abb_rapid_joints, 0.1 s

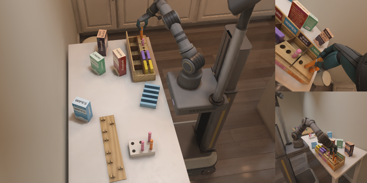R joints 53 44 -38 75 68 77 -106, 277 -461 164, 5 0 -100, 100 1 5, 9, tips 13 29 105, 18 52 105, 4 49 106. Torso joints 575. Base. Camera 534 1112 1373, -9 -64 -76, -99 14 1
MoveAbsJ [53.4,43.9,-38.0,75.4,68.0,76.7,-105.6], vmax, fine, tool0;
g_MoveTo 8.7;
Set_thumb [13.0,28.9,104.6];
Set_index [17.6,51.8,105.3];
Set_middle [3.5,48.7,105.8];
Set_torso [575.2];
Set_base [0.0,0.0,0.0];

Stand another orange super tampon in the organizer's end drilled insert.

MoveAbsJ [53.4,44.6,-37.6,75.9,68.4,75.9,-106.5], vmax, fine, tool0;
g_MoveTo 0.0;
Set_thumb [12.4,38.8,101.6];
Set_index [17.2,47.0,103.8];
Set_middle [3.8,44.0,103.9];
Set_base [0.1,-0.1,0.0];
